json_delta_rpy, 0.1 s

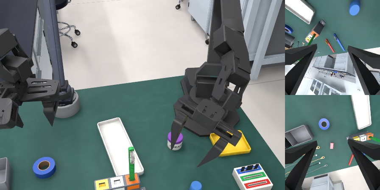R 282 6 215, -3 7 -100, 6 100 7, 66. L 345 336 158, 33 -48 -81, 60 77 -21, 66. Camera 749 205 679, -76 6 -65, 7 100 0

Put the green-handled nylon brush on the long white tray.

{"left": {"position": {"x": -1.5, "y": -7.7, "z": -3.0}, "rotation": {"roll": -2.3, "pitch": -2.9, "yaw": -2.9}}}
